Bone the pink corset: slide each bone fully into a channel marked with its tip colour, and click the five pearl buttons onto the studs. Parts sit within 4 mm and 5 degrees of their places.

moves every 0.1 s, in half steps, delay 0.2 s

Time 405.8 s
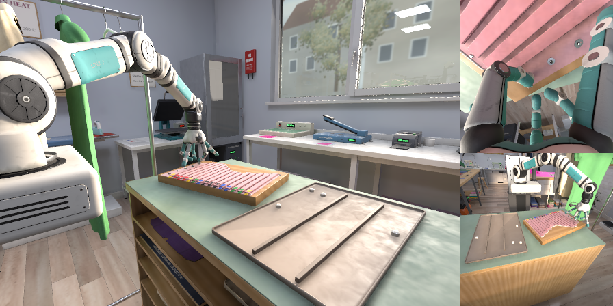C512 R456564508500600500418500557027t500479631i613463629m513518632r488517633l387463629e431463416

Rt500499503
hold
Rt500499504
hold
Rt500498504
Rt500498504
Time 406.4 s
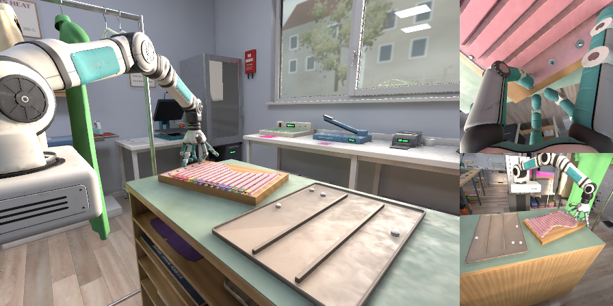C512 R456564508500600500418500557027t500479631i613463629m513518632r488517633l387463629e431464416

Rt500498504
hold
R499496498t500498504
R499474496
R514464477500508500500t500498503
R539468444500522500500t500500499
R556484419500532500500t500501498
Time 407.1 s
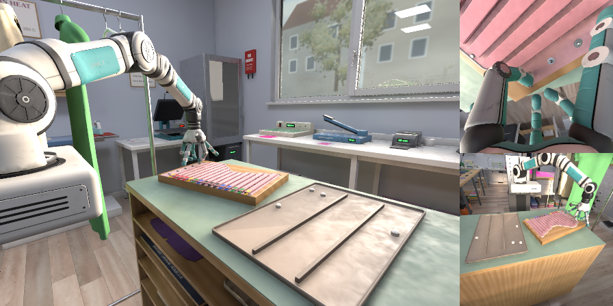C512 R456561507500600500418500557028t500478635i613463629m513518632r488517633l387463629e431460414

R562496411502536501500t500501497
R562502411500538500500
R564502411499538502500
R564502411500538500500
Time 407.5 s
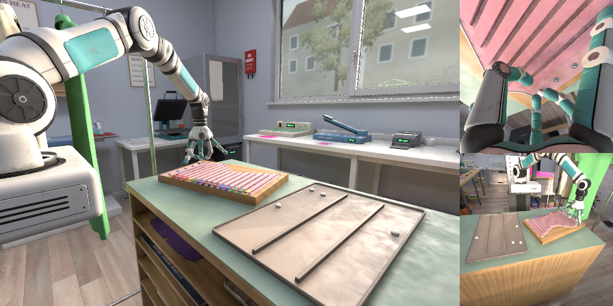C512 R468559491500600501434500575027t500478633i613463629m513518632r488517633l387463629e436447405

R565502409498538499500
R563502409498536499500
R564502411500536500500
R564502411500538500500
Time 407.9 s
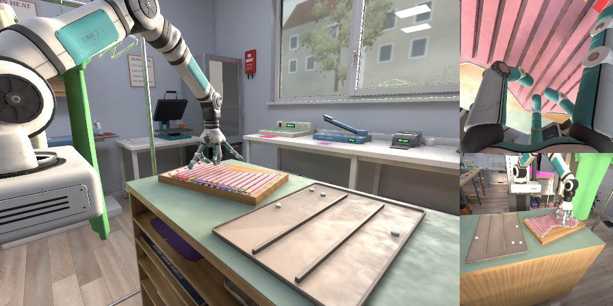C512 R482560473500600500457500590027t500478632i613463629m513518632r488517633l387463629e442440396

R565502409498538499500
R565504409498536499500
R564502411500536500500
R562504411500538500500
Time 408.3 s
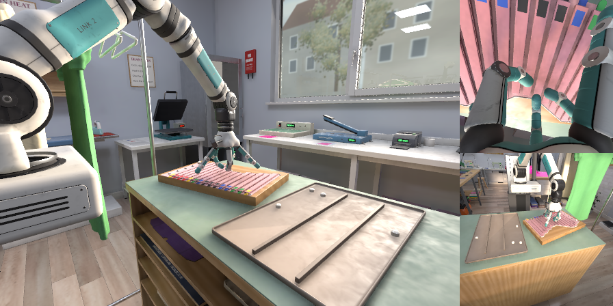C512 R496561454500600500484500599027t500478632i613463629m513518632r488517633l387463629e448436388

R564502411498538499500
R564502411498536499500
R565504409500536500500
R565504409501538498500
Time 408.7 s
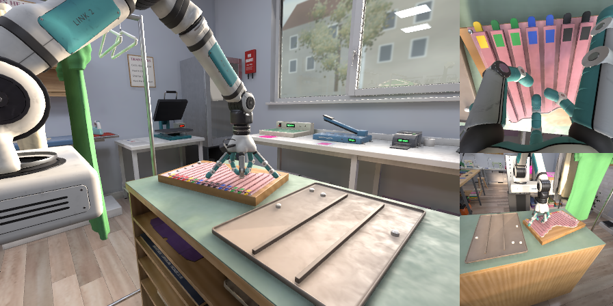C512 R510562436499600500511500599027t500478632i613463629m513518632r488517633l387463629e455434379

R564502411498538499500
R562502413498536499500
R559504416500534500500
R550502428501530498500
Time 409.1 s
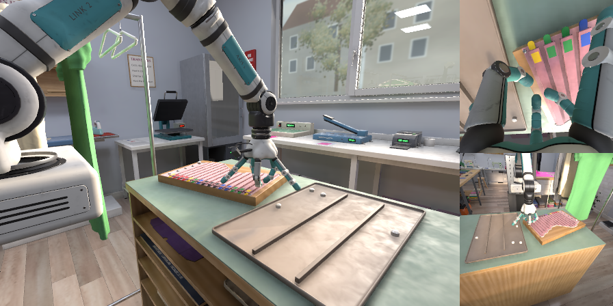C512 R524563417499600500538500593027t500478632i613463629m513518632r488517633l387463629e461434371

R536500449499522498500
R522498471498514499500
R510500484
hold
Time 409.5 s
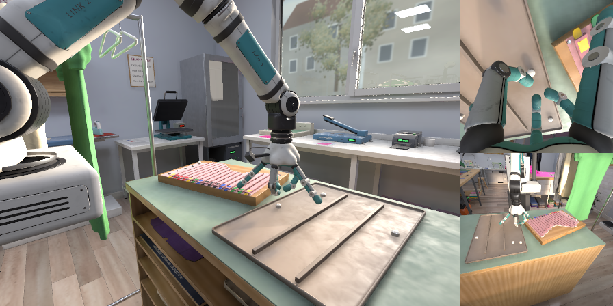C512 R533563404500600500555500583027t500478632i613463629m513518632r488517633l387463629e465435367

R499498496
hold
hold
hold
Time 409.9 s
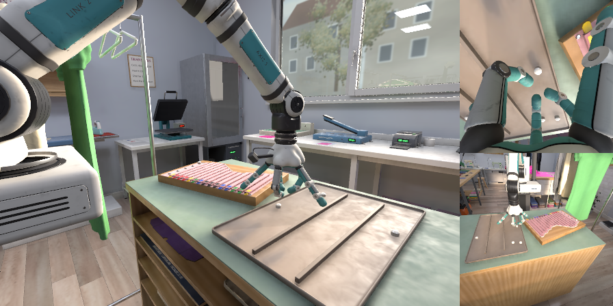C512 R534563402500600500556500583027t500478632i613463629m513518632r488517633l387463629e465435366

hold
hold
hold
hold
hold
R498500499
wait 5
R500498500
hold
hold
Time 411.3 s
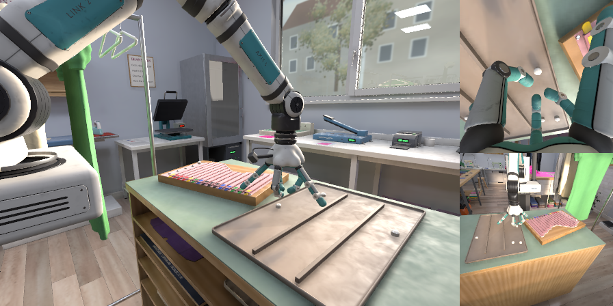C512 R534564403500600500556500583027t500478632i613463629m513518632r488517633l387463629e465435366

R490510497
R482524497
R480534497
R484536498
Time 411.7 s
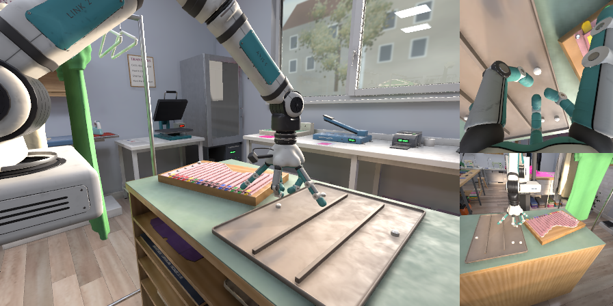C512 R533565403499600500556501583027t500478632i613463629m513518632r488517633l387463629e466435367

R490534497i501500499
R496526499
R501514498i499501501
R501508498i497502503
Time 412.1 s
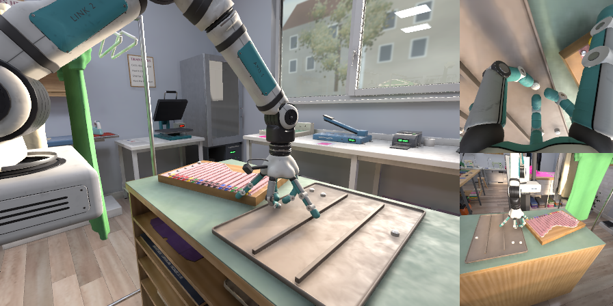C512 R530572403499600500556501583027t500478632i615462627m513518632r488517633l387463629e468438368

hold
Ri496503504m501500502
Ri495503505
R501496498m501501502
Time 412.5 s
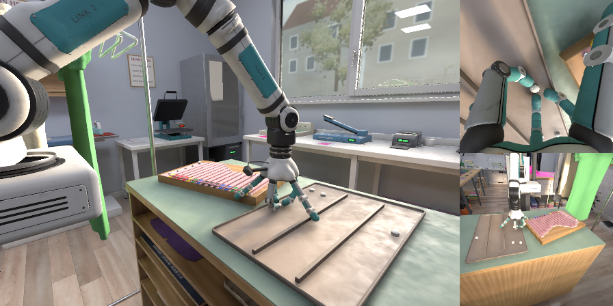C512 R530573403498600501556501583027t500478632i616461625m512517631r488517633l387463629e468438368

R501480496i495504505
R503474497499506496500i495504504
R503478497499514496500i498503502
R502484499499524496500i495504503m500500499
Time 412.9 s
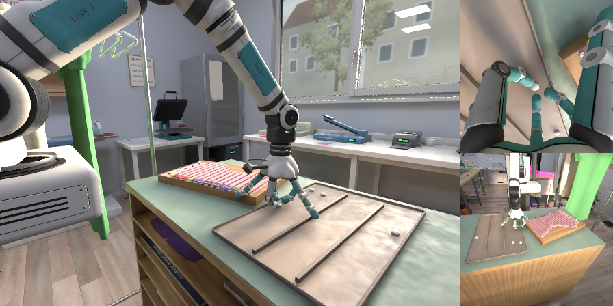C512 R530570403498600500557501582027t500478632i610464632m513518633r488517633l387463629e467437367

R502490501499530498500i498504501
R503494503500536500500i499506500
R505496505500540500500i506506496
R506496508501544498500i509510495
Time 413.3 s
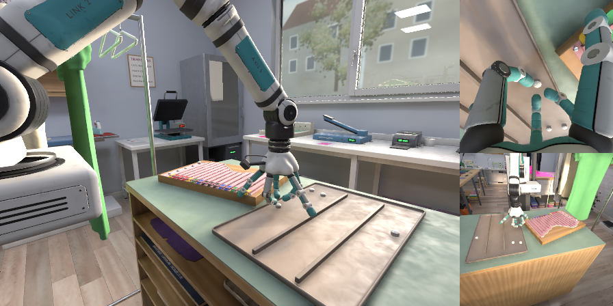C512 R530569401499600500570501572027t500478632i601456634m513518632r488517633l387463629e466435367

R506496510501546498500i513512495
R506496510501548498500i515515494
R505496512501548498500i518517493
R505498512501548498500i521518491
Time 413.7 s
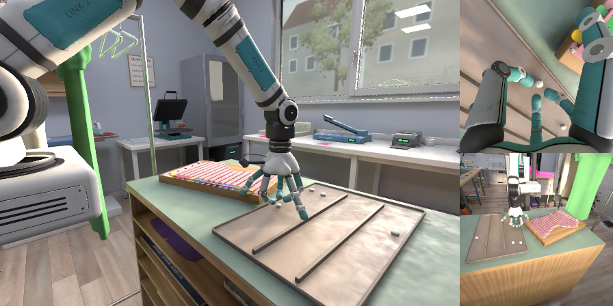C512 R530569401499600500584501554027t500478632i596452636m513518632r488517633l387463629e466435367

R505498512499548498500i524518489
R505502512499542498500i525517487
R505510514499532498500i524515485
R503518511501524498500i522514485
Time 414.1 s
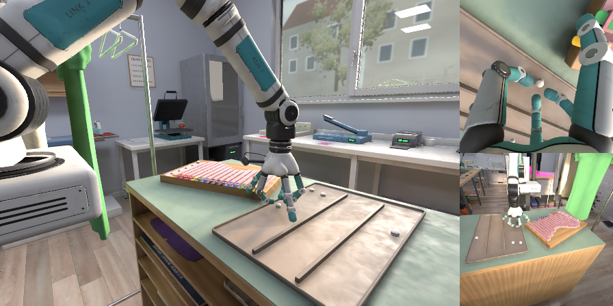C512 R530569401499600500594501533027t500478632i600462638m513518632r488517633l387463629e466436367

R506524510i522512484
R508520510i523511482
Ri522510482l499500499
Ri521509482l499500499
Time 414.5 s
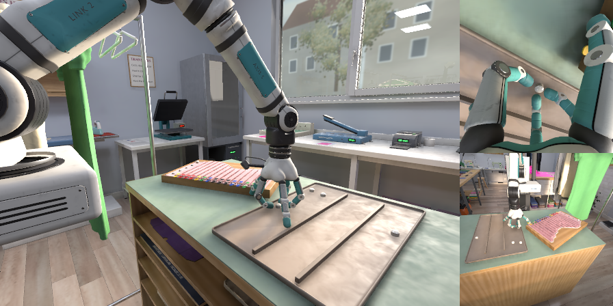C512 R530573401499600500596501528027t500478632i607465634m513518632r488517633l386462628e468438368

Ri519507482
Ri518505481l499501499
R504500507t500502500i507498493m499498500r501498500l502501502
Rt500505501i500495499m498497501r503497501
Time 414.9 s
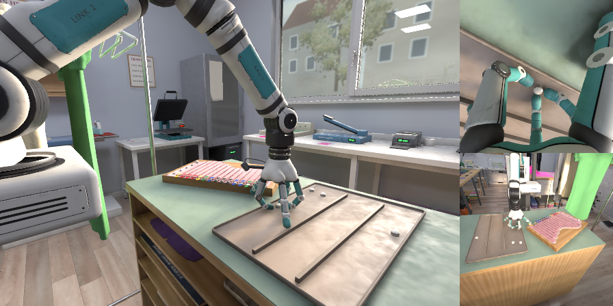C512 R530574401499600499596501528027t500478632i615470628m513517632r488517632l385462627e468438368

Ri497495501
Rt500505500i498497501m497497500r503496500
Rt500505500m497496500r503496500
Rt500505500m497496500r503496500
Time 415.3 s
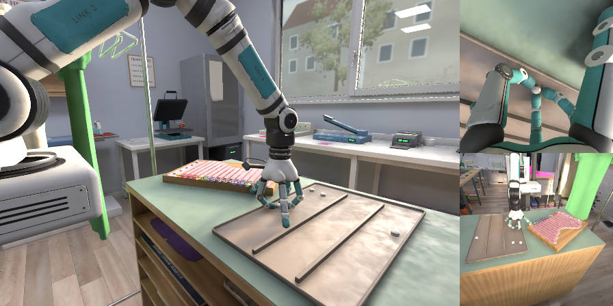C512 R531574402500600500597500525018t500483633i613463629m510514633r490513633l388463630e468438368

Rt500500499m497496500r501500500
Rt500501499m500500499r501499499
Rt500503498i499502502m499498498r502498498l500500499
Rt500504498i496503504m499499498l502501502
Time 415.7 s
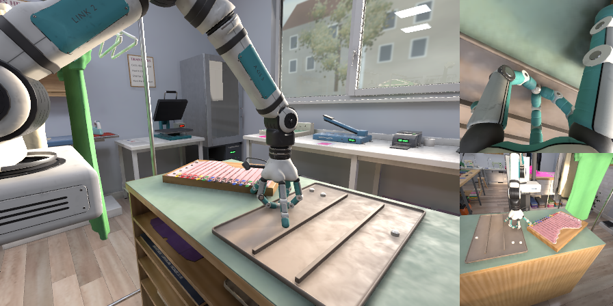C512 R531574402500600500597500524014t500485633i611462630m508511633r491512633l389464631e468438368

Ri495503505l503501503
Ri496503504l503501503
Ri497502503m499498499l504501503
hold
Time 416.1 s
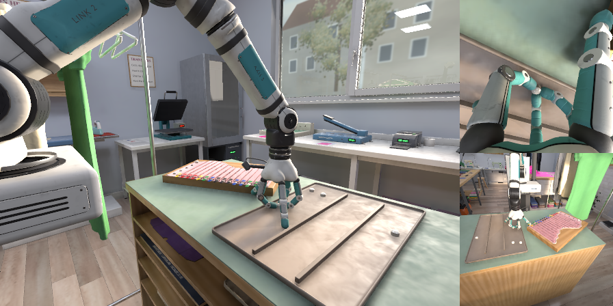C512 R531574402500600500597500524013t500486632i608464634m508512632r491512632l391465633e468438368

hold
R501486498
R500468500
R498448501500498500500
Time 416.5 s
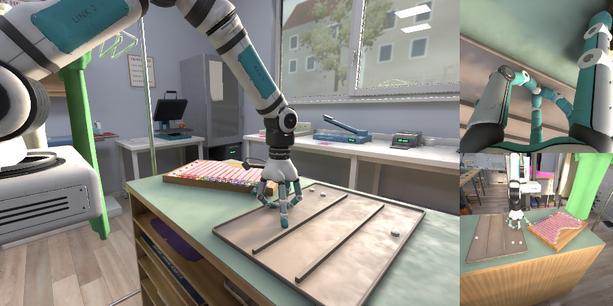C512 R531573402500600500597500524013t500486632i607464634m509512632r491512633l395466636e467438368

R493436504500496500500t500502499i498501501
R487442511500490500500i501500500m499499499r501497499
R482458520500486500500l496499497
R476478529499480502500i498501501
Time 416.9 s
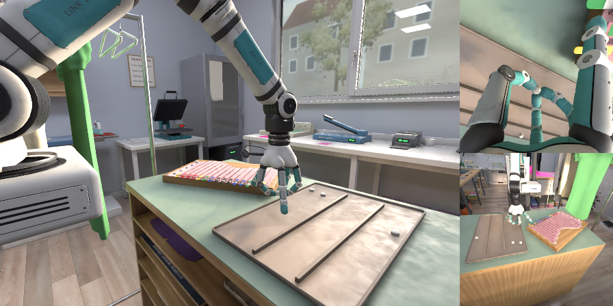C512 R529561404500600500596500527013t500486633i604466637m509512632r491512633l398467639e462432366

R470490536499474502500r501498498
R462496542501468502500
R459498547501464502500
R456498551499464502500
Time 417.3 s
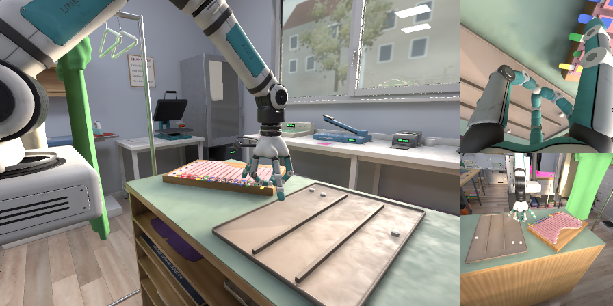C512 R523559411499600500589501545013t500486633i602467638m509512632r491512633l396466637e458430369

R455498552500464500500
R456498551502462501500
R456498551501462502500
R456498551499462502500
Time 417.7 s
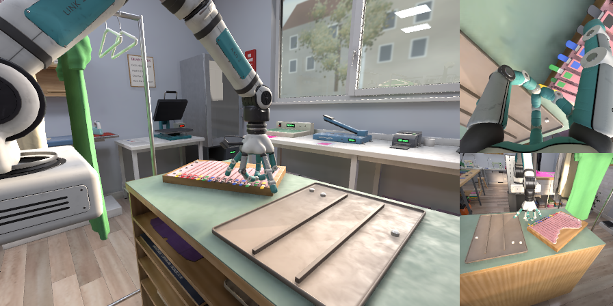C512 R514559423499600499574501567013t500486633i602467638m509512632r491512633l396466637e454430374

R458498551499462502500
R458498551499464502500
R456498551501464502500
R456498551502462501500
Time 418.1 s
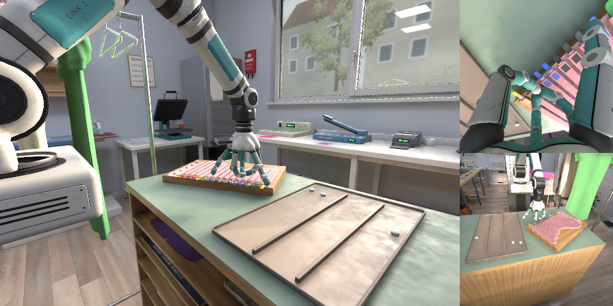C512 R505559434498600498553503585013t500486633i602467638m509512632r491512633l396466637e451431379

R456498549500462500500
R456498549499462502500
R456498551499464502500
R458498551500464500500
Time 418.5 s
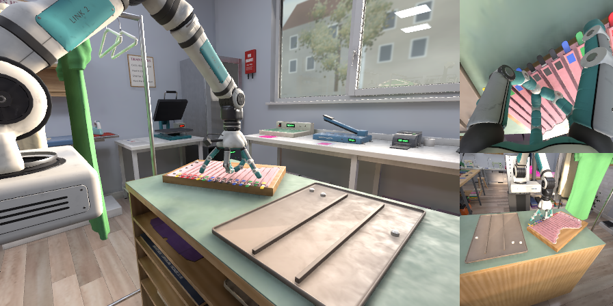C512 R495559445498600497527503596013t500486633i602467638m509512632r491512633l396466637e447432384

R456498551500462500500
R456498551499462502500
R456498549499462502500
R458498549500462500500
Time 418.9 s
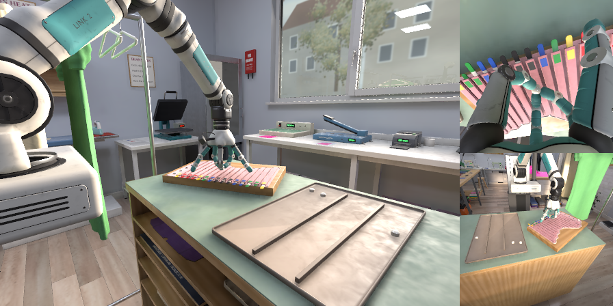C512 R486559457498600496499504600013t500486633i602467638m509512632r491512633l396466637e443435390

R456498551500464500500
R456498551500464500500
R456498551500462500500
R456498551500462500500
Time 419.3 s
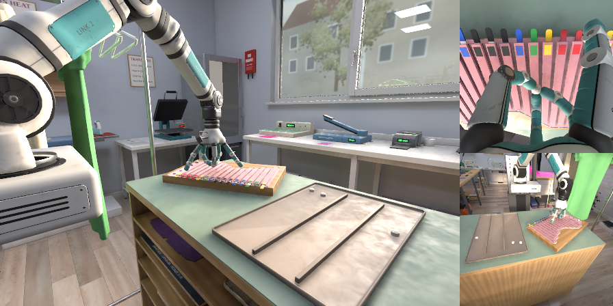C512 R477558468500600495472505596013t500486633i602467638m509512632r491512633l396466637e439438396

R456496551500464500500i499500501m498499499
R456498549500464500500
R456498549500462500500i498501502
R456498549498462499500t500503498i497501502m499498498l499500499
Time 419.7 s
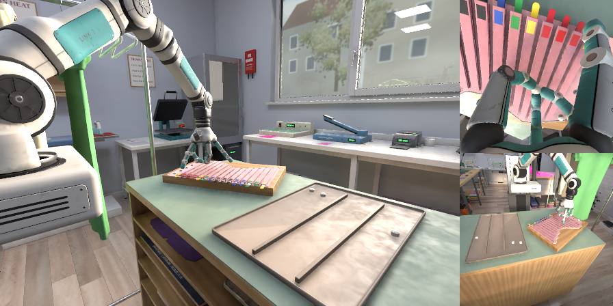C512 R468558479501600494447506585013t500486633i601467638m508512632r491512633l396466637e435442402

R458496549500464500500
R462498544500468500500r501497498
R465500538500472500500
R474506528500476500500t500502499m499499500r501498499
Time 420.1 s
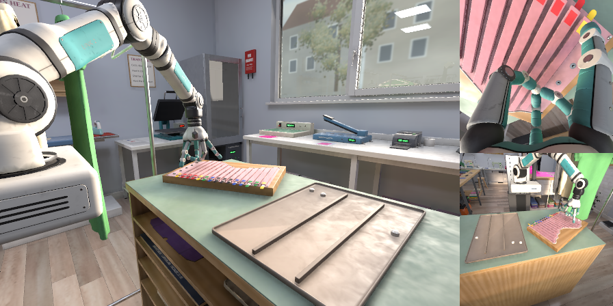C512 R459558490503600494426507567013t500486633i598468640m508512632r491512632l398467639e431448407

R480512522500482500500i502500499l496498497
R489518512500490500500i502499498
R493520502i502499498l496498496
R498512499502498501500
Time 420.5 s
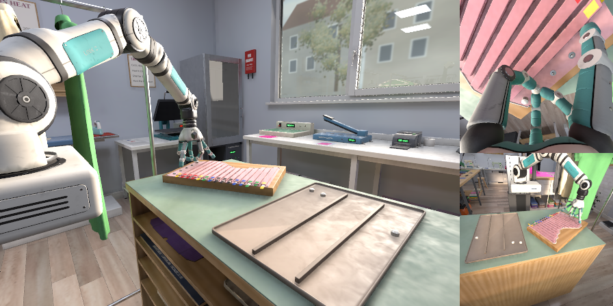C512 R454561495504600493418507557013t500486633i599468640m508512633r491512633l397466637e429453411

hold
hold
hold
hold
hold
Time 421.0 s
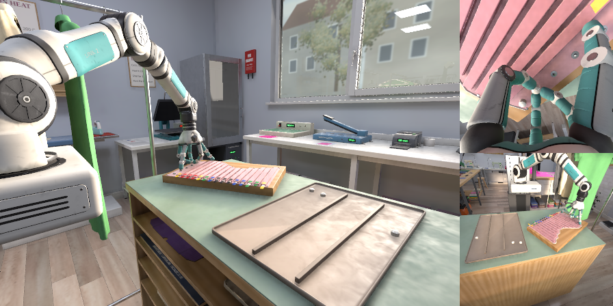C512 R454563496504600494417507556013t500486633i600467638m508512633r491512633l399467639e429453412

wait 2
R499504496
R500508494
R499510496i502500499m500499499r501499499l495499496
R499508496i503499499l495499496
R501508496i503499498l495499496
R501508496498500501500i502499498l495499496
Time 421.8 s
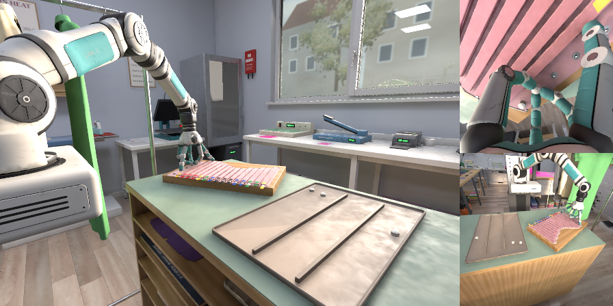C512 R454565496505600495418507556013t500486633i602467638m508512633r491512633l397466637e428454412

Rt500501499i502499498
hold
Rl497500498
Ri501500499r500499501
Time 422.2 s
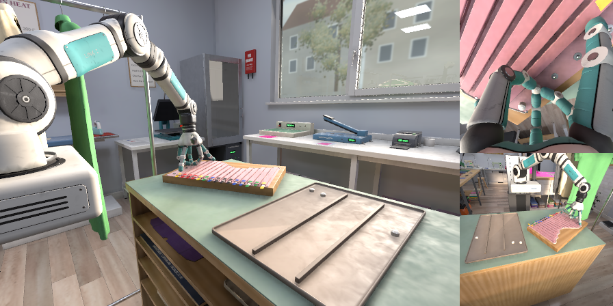C512 R454565496505600495418507556013t500486633i605466636m509512632r491512632l393465635e428454412

Ri501500499
Rl499500499
Ri501500499
hold
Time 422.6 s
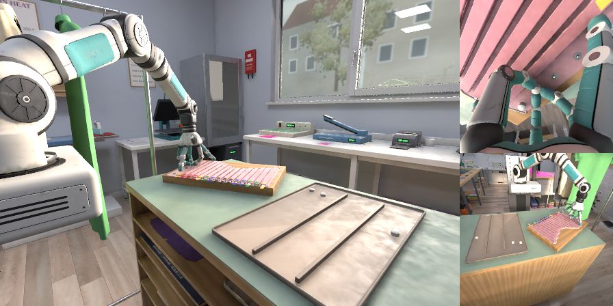C512 R454565496504600494418507556013t500486633i606465635m509512632r491512632l391464633e429454412

Rl501500501
R500500494
R500498494
R500500492l500500499
hold
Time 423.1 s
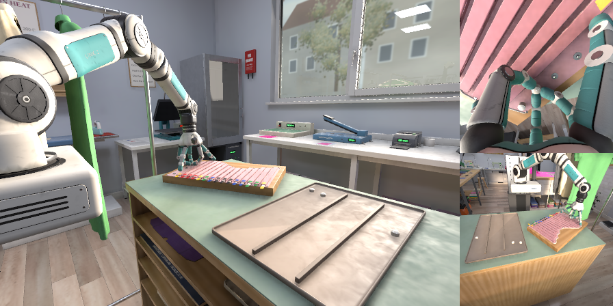C512 R454565496504600494418507556013t500486633i607465634m509512632r491512633l391464633e429454412

hold
R500504494
hold
hold
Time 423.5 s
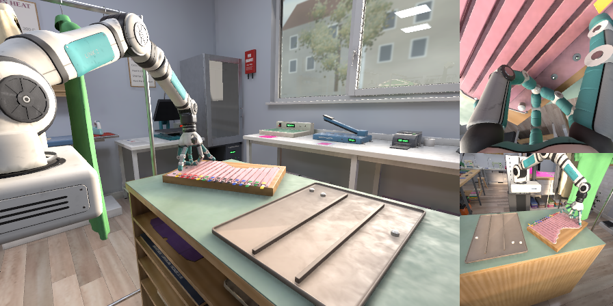C512 R454565495504600494418507556013t500486633i607465634m509512632r491512633l393465634e429454412

R499506496
hold
hold
R500504494
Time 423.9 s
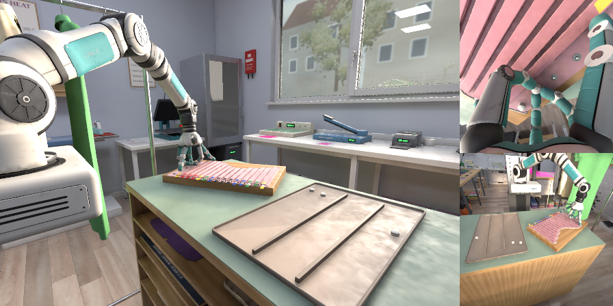C512 R454565495504600494418507556013t500486633i607465634m509512632r491512632l393465634e429454412

hold
hold
R501498498500500500500
hold
hold
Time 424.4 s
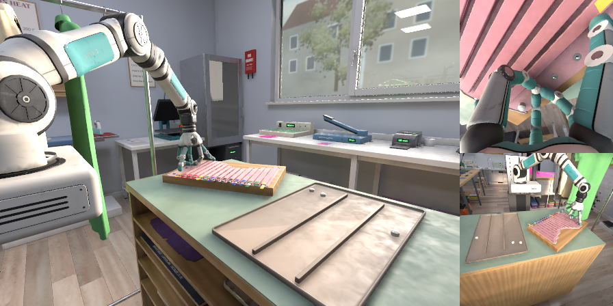C512 R454565495505600495418507556013t500486633i607465634m509512632r491512633l393465634e429454412

hold
R499498498500500500500
hold
hold
hold
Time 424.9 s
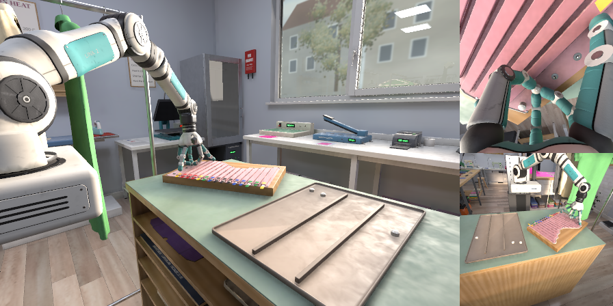C512 R454565495505600495418507556013t500486633i607465634m509512632r491512633l394465635e429454412

hold
Rt500501499l500501500
Rt500499500m500499500r501500500l499500500
Rm500501500r500501500
Rt500499500m501501500r499501500
R501498496t500499500m501502500l499499499
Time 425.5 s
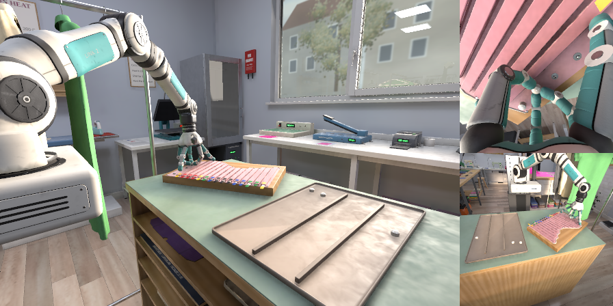C512 R454565496505600495418507557014t500485633i607465634m509512632r491512633l394465635e429454412

Rt500499500r498502500l497499497
Rt500495500m503504500r496505500l500500501
Rt500495499i503499498m503504500r495507500l498500498
Ri504499497r498504500l497500498
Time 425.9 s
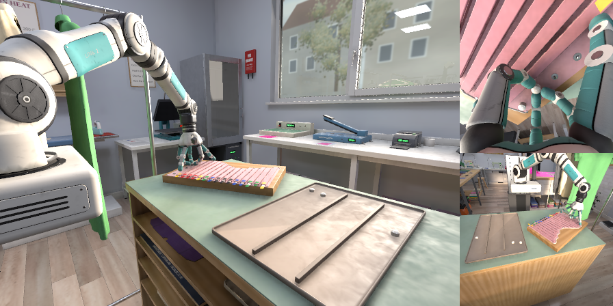C512 R454565495505600495418507556017t500483633i607465634m510513632r490513633l392464633e429454412

Ri505498496l497499497
R499492496
R499484496498500501500
R494480498499500502500l496499496
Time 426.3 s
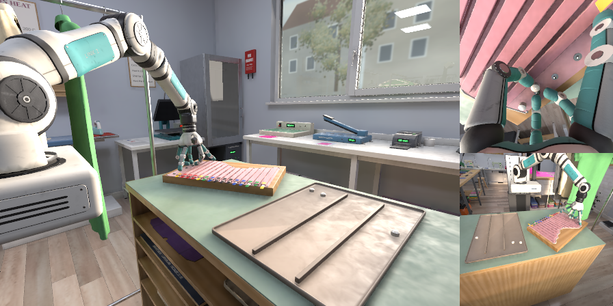C512 R454565495505600494418507556027t500479632i611464630m513517632r487518633l391464633e429453412

R486484507505500503500
R479490511509500506500
R480494511509500506500l497499498
R485500509507500504500
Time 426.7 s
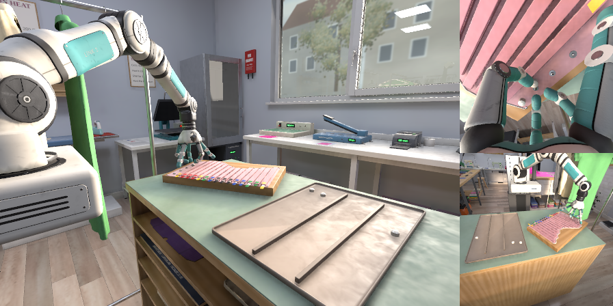C512 R452562496503600496418504556027t500479632i613463629m513517632r487518633l391464632e428452411

R493504504l497499497
R498510499
R501514498
R501514496
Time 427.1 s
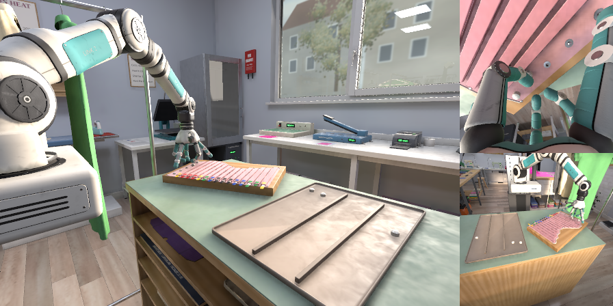C512 R450563499500600500417500556027t500479632i613463629m513517632r487518633l388464630e428452411

hold
Rt500498502
Rt500498503
Rt500497504
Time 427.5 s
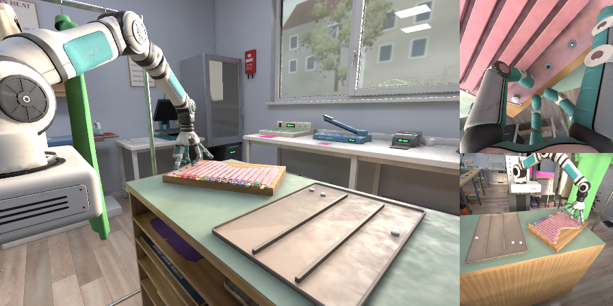C512 R450565499501600500418501557026t500480630i613463629m513517632r487518633l388463629e428453411

hold
Rt500497505
Rt500496505
Rt500496505
Rt500495505
Rt500495505
R499508498t500495506
R499512496
R499514496t500495506
hold
Rt500494506
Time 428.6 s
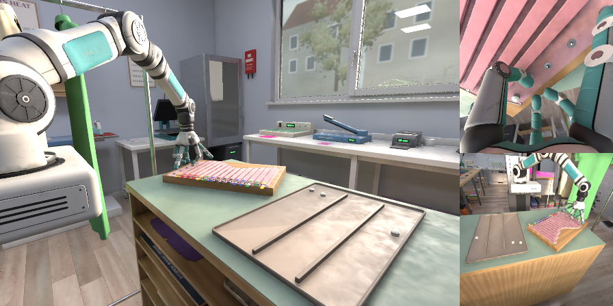C512 R450564499501600500418501557026t500480631i613463629m513517632r487518633l388463629e428453412

Rt500493506
hold
Rt500493507
Rt500493507
R499512496
R499506496
R499500496t500493507
R501494496t500493506
R502488494
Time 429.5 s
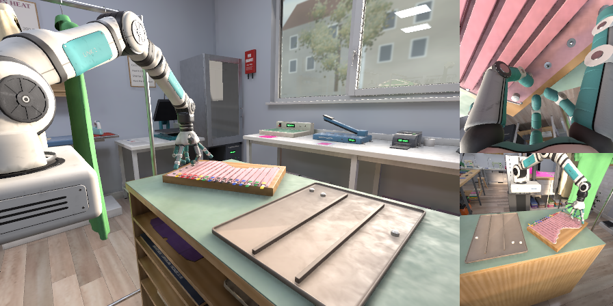C512 R450564499501600500418501557027t500478633i613463629m513517632r487518633l388463629e427453411

R502482494
R502482494501496502500t500498501
R502490494501488502500t500504496
R502496494499482502500t500506495
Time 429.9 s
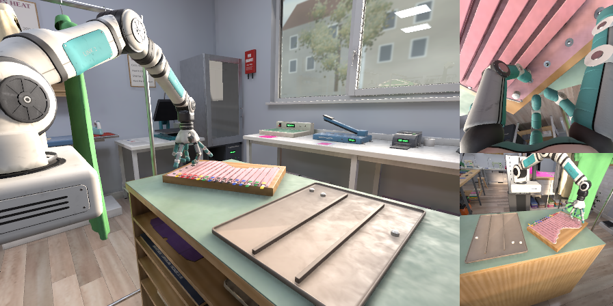C512 R450561499500600500417500556032t500472638i613463629m513517632r487518633l388463629e428451410

R501498496500480500500t500505495
R503498495500478500500
R503498495499476502500t500501499
R503498495499476502500
